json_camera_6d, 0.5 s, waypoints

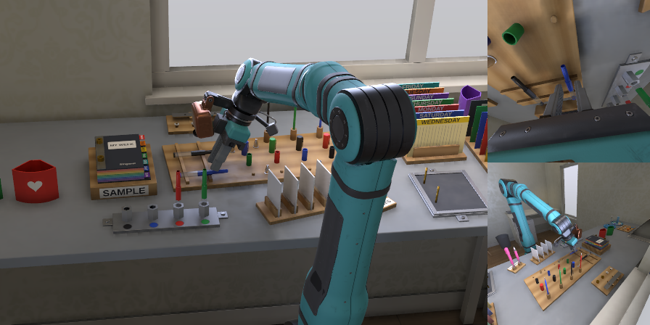R -68 -1 1896, -44 81 39, 22 52 -83, 23. Camera 1047, 3 -85 -52
{"arm": {"position": [-0.068, -0.001, 1.896], "rotation": [0.870, 0.279, 0.407, 0.221, 0.518, -0.827], "gripper": 0.023}}

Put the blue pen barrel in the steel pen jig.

{"arm": {"position": [-0.069, 0.014, 1.905], "rotation": [0.869, 0.278, 0.409, 0.221, 0.522, -0.824], "gripper": 0.023}}
